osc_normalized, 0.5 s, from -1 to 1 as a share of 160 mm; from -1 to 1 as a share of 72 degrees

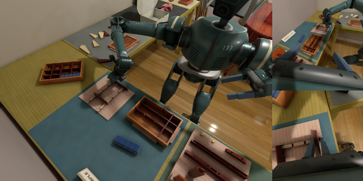R 369 -429 31, -8 -44 -89, -99 17 0, 20. L 344 101 258, 29 -82 -50, -94 -15 -29, 110. Base. Camera 809 -58 655, -55 -27 -79, -48 88 3

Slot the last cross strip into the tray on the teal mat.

[0.002, 0.001, -0.003, -0.001, 0.001, 0.006, 1.00, 0.000, 0.000, 0.000, 0.000, 0.000, 0.000, -1.00, 0.000, 0.000, 0.000]
